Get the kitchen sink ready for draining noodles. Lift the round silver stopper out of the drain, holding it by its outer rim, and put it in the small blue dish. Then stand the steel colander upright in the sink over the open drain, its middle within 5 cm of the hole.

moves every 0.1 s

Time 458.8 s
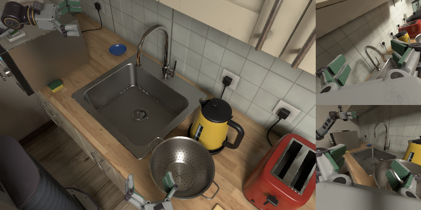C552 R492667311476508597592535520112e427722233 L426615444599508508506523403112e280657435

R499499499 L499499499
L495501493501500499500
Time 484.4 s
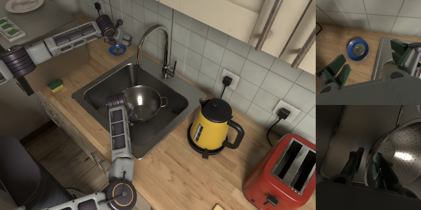C552 R465741416515595529544468584035e466687299 L450692512516581556596500473112e356652423

hold
R498491497
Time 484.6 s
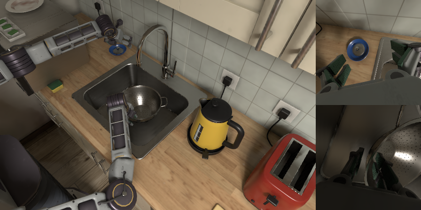C552 R465741415515595529544468584035e466687298 L450692512516581556596500473112e356652423

R497481494
R496468491
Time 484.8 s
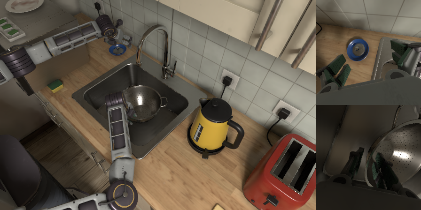C552 R465736414515595529544468584035e467686298 L450692512516581556596500473112e356652423

R494459489
R495451489501500499500e507488498
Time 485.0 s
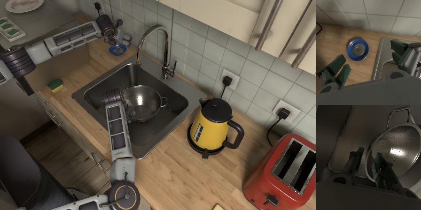C552 R463727412515594529544467584035e469684296 L450692512516581556596500473112e356652423

R495449490501500499540e506488500
R496449491501500499540
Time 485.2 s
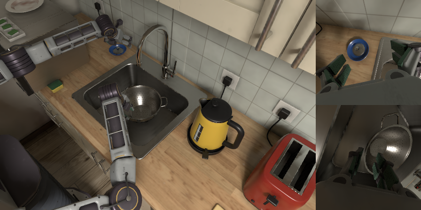C552 R462717410516594531544466583045e470682295 L450692512516581556596500473112e356651423

R496451492501500500540
R497458494501500500540
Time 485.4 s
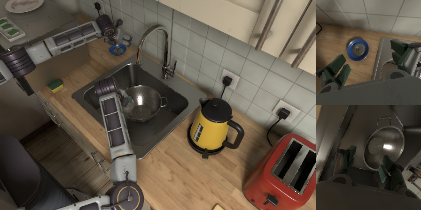C552 R462707409516593532544465583082e472678295 L450692512516581556596500473112e356652423

R498469495500500500540
R498482497
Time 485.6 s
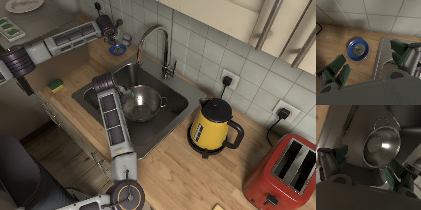C552 R461702408516593532543464583112e473676295 L450692512516581556596500473112e356652423

R499492498
hold
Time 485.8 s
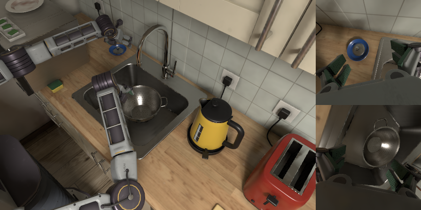C552 R461701408516594531544465583112e473675295 L450692512516581556596500473112e356651423

R500498499
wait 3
R500499498
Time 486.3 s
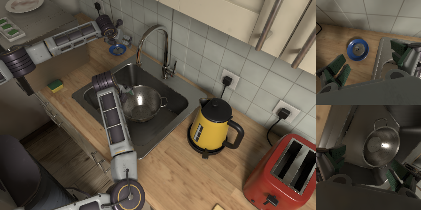C552 R461701408516594531544465583112e473675296 L450692512516581556596500473112e356652423

hold
hold
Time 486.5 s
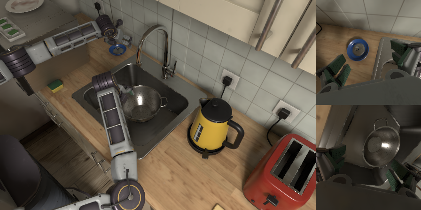C552 R462701408516594531544465583112e473675295 L450692512516581556596500473112e356652423

hold
hold
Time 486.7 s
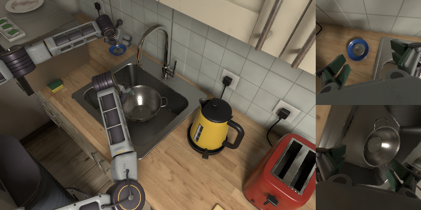C552 R462701408516594531544465583112e473675295 L450692512516581556596500473112e356652423

hold
hold
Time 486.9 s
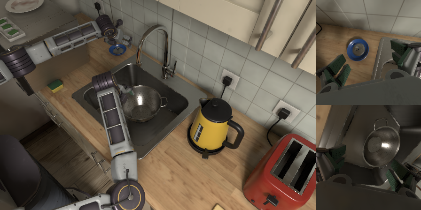C552 R462701408516594531544465583112e473675295 L450692512516581556596500473112e356652423

hold
hold
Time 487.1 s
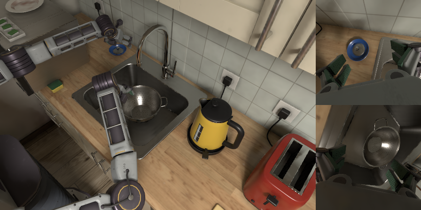C552 R462701408516594531544465583112e473675295 L450692512516581556596500473112e356652423

hold
hold
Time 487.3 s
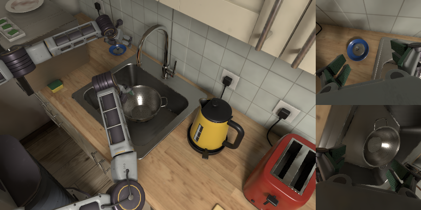C552 R462701408516594531544465583112e473675295 L450692512516581556596500473112e356652423

done
